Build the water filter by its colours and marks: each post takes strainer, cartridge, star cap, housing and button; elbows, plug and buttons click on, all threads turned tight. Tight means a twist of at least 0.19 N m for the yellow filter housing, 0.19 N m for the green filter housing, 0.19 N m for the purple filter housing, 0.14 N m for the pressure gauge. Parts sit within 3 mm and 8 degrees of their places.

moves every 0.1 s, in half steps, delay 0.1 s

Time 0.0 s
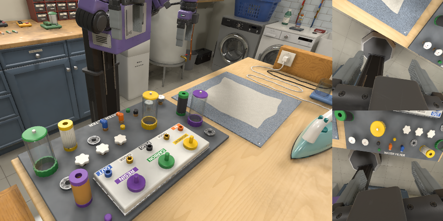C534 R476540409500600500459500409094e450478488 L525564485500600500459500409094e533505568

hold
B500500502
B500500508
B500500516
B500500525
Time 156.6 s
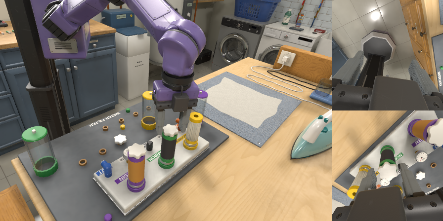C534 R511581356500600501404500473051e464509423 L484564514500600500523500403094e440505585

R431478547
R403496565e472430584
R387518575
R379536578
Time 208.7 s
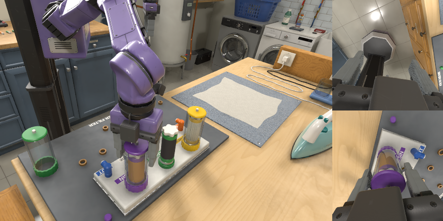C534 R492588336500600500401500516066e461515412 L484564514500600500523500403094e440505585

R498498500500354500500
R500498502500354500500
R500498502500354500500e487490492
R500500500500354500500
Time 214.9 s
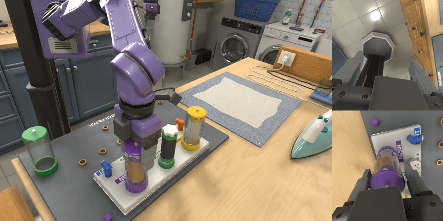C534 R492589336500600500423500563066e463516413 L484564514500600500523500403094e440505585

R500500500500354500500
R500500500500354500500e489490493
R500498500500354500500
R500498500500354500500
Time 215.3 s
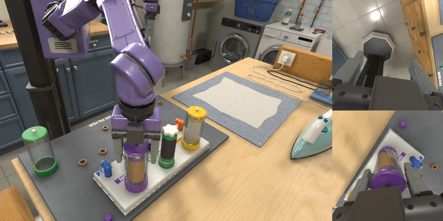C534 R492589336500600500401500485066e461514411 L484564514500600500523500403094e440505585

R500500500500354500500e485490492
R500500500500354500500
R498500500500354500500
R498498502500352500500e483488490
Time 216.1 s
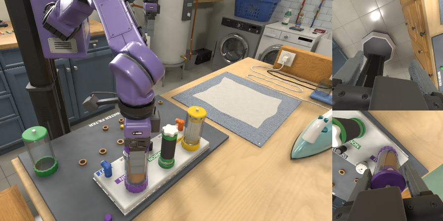C534 R492589336500600500526500403066e455511408 L484564514500600500523500403094e440505585

R500498500500366500500
R500498500500388500500
R500498500500422500500
R500500500500456500500
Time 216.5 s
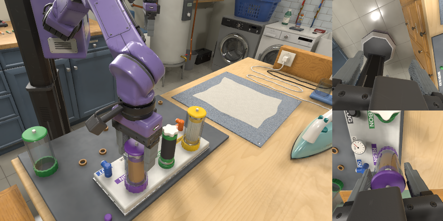C534 R492589336500600500586500449066e451510405 L484564514500600500523500403094e440505585

R500500500500482500483
hold
hold
hold
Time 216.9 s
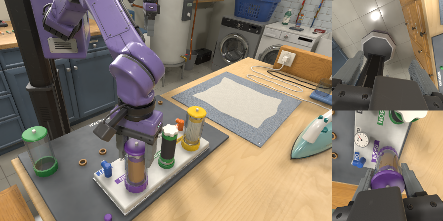C534 R492589336500600500594500467055e450510404 L484564514500600500523500403094e440505585

R500498502500514500500
R500500502500538500493
R500500502500572500500
R500500502500606500500
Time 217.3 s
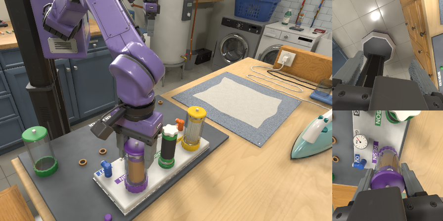C534 R492589336500600500590500456055e451510405 L484564514500600500523500403094e440505585

R500500502500630500500e527508519
R500500500500640500500
R500500500500644500500
R500500500500646500500
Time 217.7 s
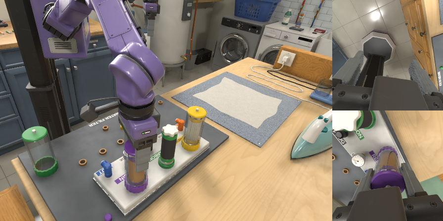C534 R492589336500600501538500408055e454511407 L484564514500600500523500403094e440505585

R500500500500646500500
R500500500500646500500e522512515
R500500500500646502500
R500500500500646502500
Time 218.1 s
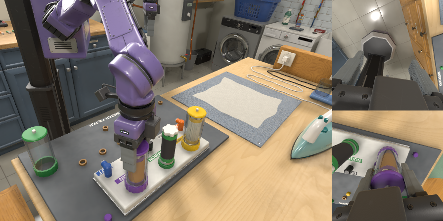C534 R492589336500600500457500410055e457512409 L484564514500600500523500403094e440505585

R500500500500646502500
R500500500500646502500
R500500500500646502500e517516510
R500500500500646502500
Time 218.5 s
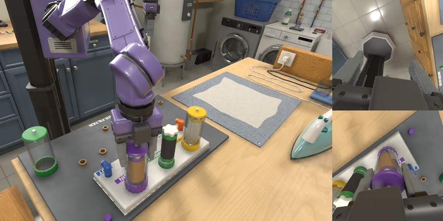C534 R492589336500600500404500472055e460514411 L484564514500600500523500403094e440505585

R500500502500646500500
R500500502500646500500
R500500500502646500500e511514505
R500500500502648500500
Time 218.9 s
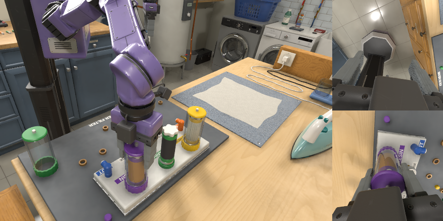C534 R492589336500600500415500553055e462516413 L484564514500600500523500403094e440505585

R500500502502648500500
R500500502502646500500
R500500502502634500500
R500500502502612500500e506510503
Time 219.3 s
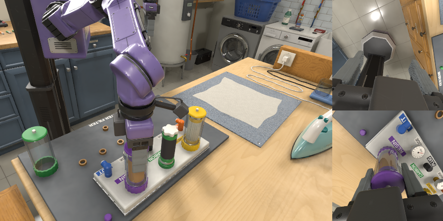C534 R492590336500600500482500598055e464518413 L484564514500600500523500403094e440505585

R500500502500578500500
R500500502500544500500
hold
hold
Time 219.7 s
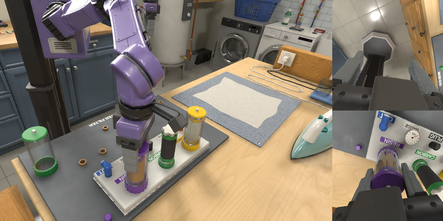C534 R492590336500600500525500597055e465519414 L484564514500600500523500403094e440505585

hold
hold
R500498502502500500511
hold
hold
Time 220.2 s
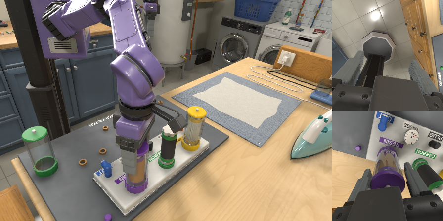C534 R492590336500600500527500596066e465519414 L484564514500600500523500403094e440505585

R498500500
R498500500500486500500
R498502500500462500500
R500500500500428500500
R500500500500394498500
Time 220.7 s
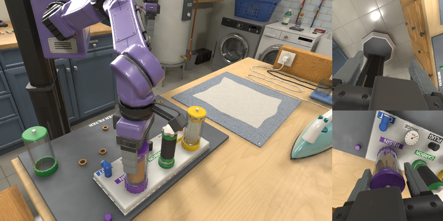C534 R492590336500600501519500598066e465519414 L484564514500600500523500403094e440505585

R500500500500372498500e496494499
R498500500500360500500
R498500500500356500500
R500500500500354500500
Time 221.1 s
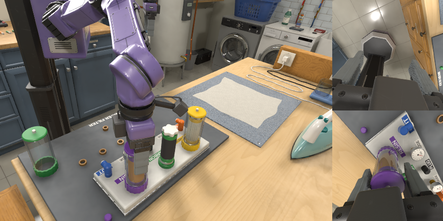C534 R492590336500600500455500589066e464518413 L484564514500600500523500403094e440505585

R500500500500354500500e489490495
R500498500500354500500
R500498502500354500500
R500498502500352500500e489490495
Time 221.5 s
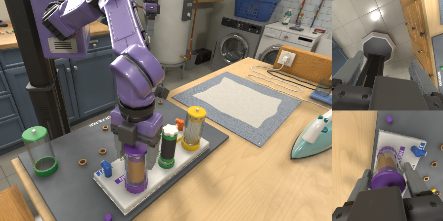C534 R492590336500600500404500527066e462516412 L484564514500600500523500403094e440505585

R500500500500352500500
R500500500500354500500
R500500500500354500500e487490492
R498498500500354500500
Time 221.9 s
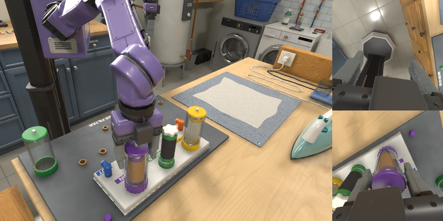C534 R492590336500600500416500446066e460514411 L484564514500600500523500403094e440505585

R498500500500354500500
R500500502500354500500e483490490
R500500500500354500500
R500498500500354500500
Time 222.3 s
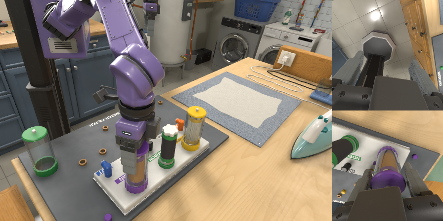C534 R492590336500600500484500401066e457512409 L484564514500600500523500403094e440505585

R500498500500354500500e480490486
R500500500500354500500
R498500500500366500500
R500500500500388500500
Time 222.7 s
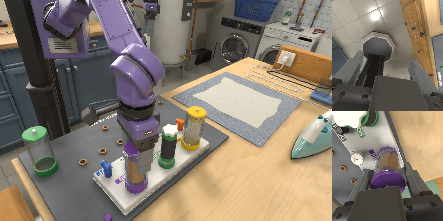C534 R492590336500600500563500422066e454511406 L484564514500600500523500403094e440505585

R500498502500422500500
R500500502500456500500
R500498502500482500483
hold
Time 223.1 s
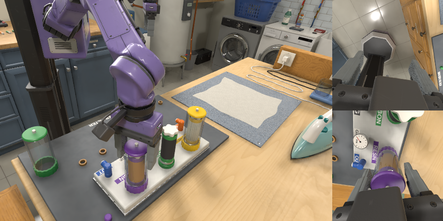C534 R492590336500600500594500465066e451510405 L484564514500600500523500403094e440505585

hold
hold
R500500500500514500493
R500500500500538500504
R500500500500572500500e518506512
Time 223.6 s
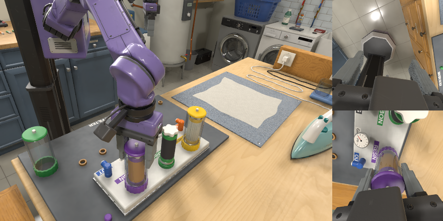C534 R492590336500600500594500465054e451510404 L484564514500600500523500403094e440505585

R500500500500606500500
R500500500500630500500
R498500500500640500500
R498500500500644500500
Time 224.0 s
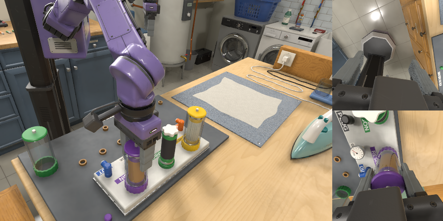C534 R492590336500600501564500423054e453511406 L484564514500600500523500403094e440505585

R498500500500646500500e526512517
R498500500500646502500
R498500500500646502500
R498500502500646502500
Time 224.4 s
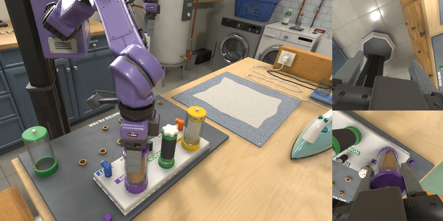C534 R492590336501600500487500401054e457512409 L484564514500600500523500403094e440505585

R498500502500646502500
R498500502500646502500e518514512
R498500502500646502500
R498500502500646502500
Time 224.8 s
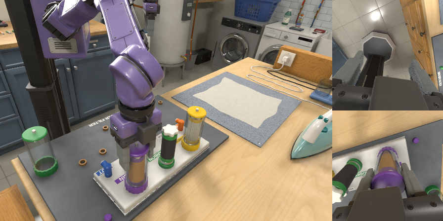C534 R492590336501600500417500444054e460514411 L484564514500600500523500403094e440505585

R498500502500646500500
R498500502500646500500e515512508
R498500502500648500500
R500500502500648500500
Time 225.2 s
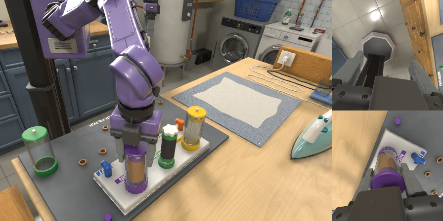C534 R492590336500600500403500524054e462516412 L484564514500600500523500403094e440505585

R500500502500646500500
R500500502500640500500e511512505
R500500502500628500500
R500500502500612500500
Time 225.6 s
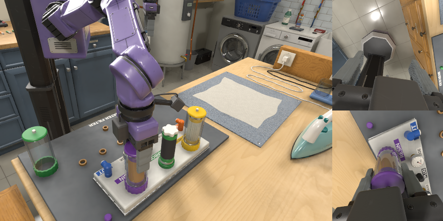C534 R492590336500600500452500588054e464517413 L484564514500600500523500403094e440505585

R500500502500596500500
R500500502500576500500
R500500502500560500500
R500500502500540500500
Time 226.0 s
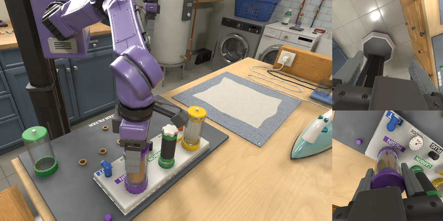C534 R492590336500600500509500600054e465518414 L484564514500600500523500403094e440505585

R500500502500524500500e504506501
hold
hold
hold
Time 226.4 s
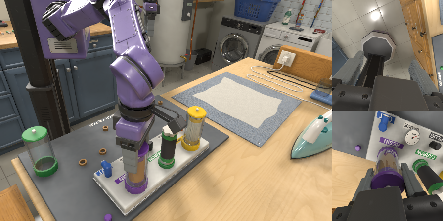C534 R492590336500600500526500597054e465519414 L484564514500600500523500403094e440505585

hold
R500500502500502500512
hold
hold
hold
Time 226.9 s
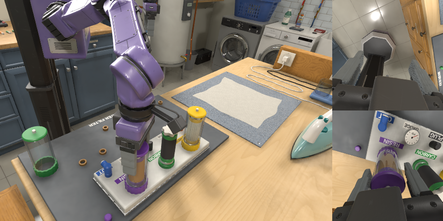C534 R492590336500600500526500596066e465519414 L484564514500600500523500403094e439505585

R500490500
R500476500
R500454500
R498430500
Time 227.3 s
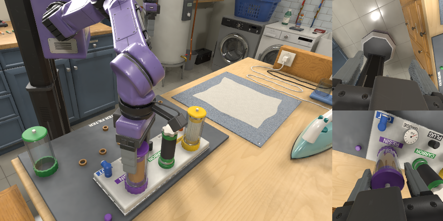C534 R492588336500600500527500596066e465518414 L484564514500600500523500403094e439505585

R492418501500498500500
R484424502
R463444507500478500503e490464517
R433466515500446500500e494458529
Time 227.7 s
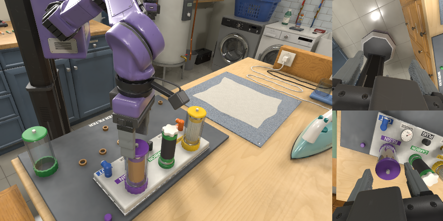C534 R490576336500600500526500597066e462513414 L484564514500600500523500403094e439505585

R410482520500414500500e491452537
R394494524500396500500e486452536
R390498524500390502500
R388502524500388502500
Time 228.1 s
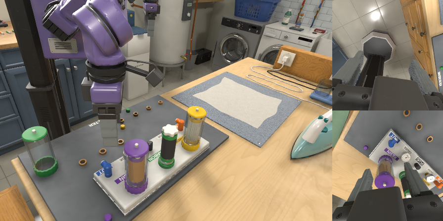C534 R476573339501600500479500598069e461506420 L484564514500600500523500403094e440505585

R388502524500388502500
R388504524500388502500e470458518
R390502526500386502500e468462514
R388502526500386502500e465464511
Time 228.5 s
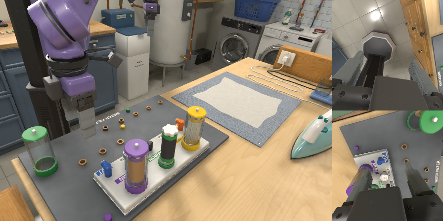C534 R458573343500600500425501566069e456498424 L484564514500600500523500403094e440505585

R390502524500386502500e458462505
R388504524500388502500e452462502
R396512521500396502500e451466498
R408524520502414500500e457476491
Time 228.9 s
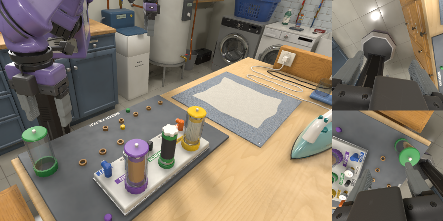C534 R440574347500600499400500507069e449491426 L484564514500600500523500403094e440505585

R432534517502438500500
R459536509
R480528505500486502500
hold
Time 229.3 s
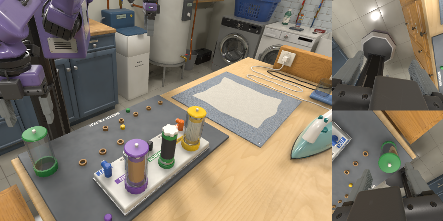C534 R429579349501600501403501474069e443488424 L484564514500600500523500403094e440505585

hold
hold
hold
R500500500
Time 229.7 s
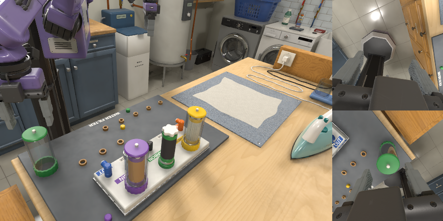C534 R428580350500600500404500473069e443489423 L484564514500600500523500403094e440505585

R500502500
R500514500
R498526500
R498544500
R498558500
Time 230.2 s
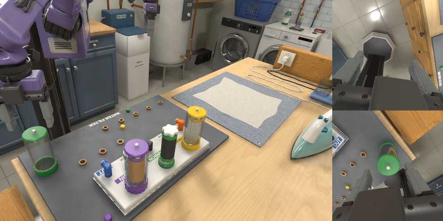C534 R428582349500600500404500473069e443489423 L484564514500600500523500403094e440505585

R500568500
R500566500
R500554500
R500538500
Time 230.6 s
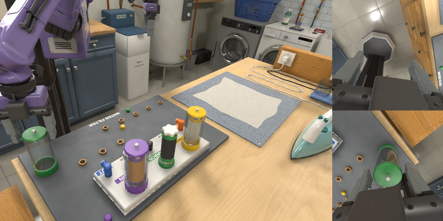C534 R428592349500600501404500473069e444492418 L484564514500600500523500403094e440505585

R500522500
R500510502498500500480
hold
hold
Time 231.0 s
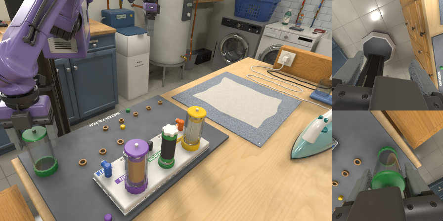C534 R428598349500600500404500473055e444494416 L484564514500600500523500403094e440505585

hold
R500500500500500500493
R498500500500500500504
hold
hold
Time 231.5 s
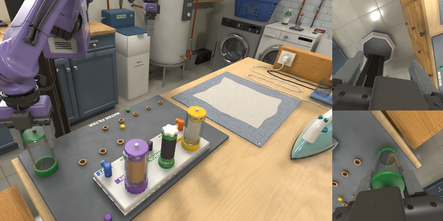C534 R428597349500600500404500473055e444493416 L484564514500600500523500403094e440505585

hold
R500500500
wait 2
R500484500500490500500
R500464500500476500500e500490516
R506430499500450500500e506482533
R514400502500424500500e500472546
